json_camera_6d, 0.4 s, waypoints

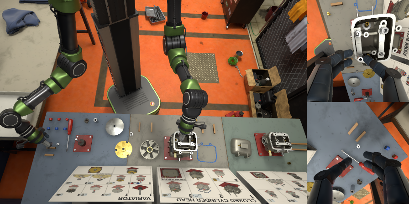R -560 204 924, -4 41 91, -74 -63 24, 25, tips 0 -22 145, 12 20 147, -12 20 147. L 135 141 848, -4 41 91, -23 89 -40, 23, tips 0 21 145, 12 -19 147, -12 -19 146. Base. Camera 1080, 4 -41 -91
{"right": {"position": [-0.560, 0.204, 0.924], "rotation": [-0.670, 0.667, -0.326, -0.741, -0.625, 0.245], "gripper": 0.025, "thumb": [0.000, -0.022, 0.145], "index": [0.012, 0.020, 0.147], "middle": [-0.012, 0.020, 0.147]}, "left": {"position": [0.135, 0.141, 0.848], "rotation": [0.973, 0.225, -0.058, -0.229, 0.886, -0.404], "gripper": 0.023, "thumb": [0.000, 0.021, 0.145], "index": [0.012, -0.019, 0.147], "middle": [-0.012, -0.019, 0.146]}, "base": [0.000, 0.000, 0.000]}

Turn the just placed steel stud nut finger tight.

{"right": {"position": [-0.560, 0.203, 0.924], "rotation": [-0.670, 0.667, -0.326, -0.741, -0.625, 0.245], "gripper": 0.026, "thumb": [0.000, -0.022, 0.146], "index": [0.012, 0.021, 0.147], "middle": [-0.012, 0.021, 0.147]}, "left": {"position": [0.128, 0.128, 0.854], "rotation": [0.972, 0.226, -0.059, -0.230, 0.886, -0.403], "gripper": 0.011, "thumb": [0.000, 0.020, 0.145], "index": [0.012, -0.020, 0.146], "middle": [-0.012, -0.019, 0.146]}, "base": [0.000, 0.000, 0.000]}
